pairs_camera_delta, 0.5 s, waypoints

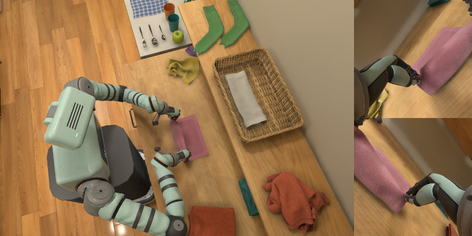R 44 193 1275, 19 30 93, 89 -46 -4, 0, tips 14 30 105, 19 43 106, 4 39 105. L -13 0 1345, 3 38 93, -99 15 -3, 0, tips 13 -31 106, 17 -43 106, 3 -39 106. Base. Camera 2130, -4 -38 -93

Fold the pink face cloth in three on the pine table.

R: position x=+29 y=-2 z=+16 rotation rx=+0.8 ry=+1.5 rz=-0.6 thumb thumb_x=+1 thumb_y=+28 thumb_z=-13 index index_x=-4 index_y=-19 index_z=-9 middle middle_x=+0 middle_y=-6 middle_z=-4 | L: position x=+35 y=-2 z=+19 rotation rx=-1.3 ry=-7.7 rz=+3.2 thumb thumb_x=+2 thumb_y=-29 thumb_z=-14 index index_x=-1 index_y=+18 index_z=-9 middle middle_x=+1 middle_y=+9 middle_z=-6 | base forward=+0 left=+0 turn_left=+0.0
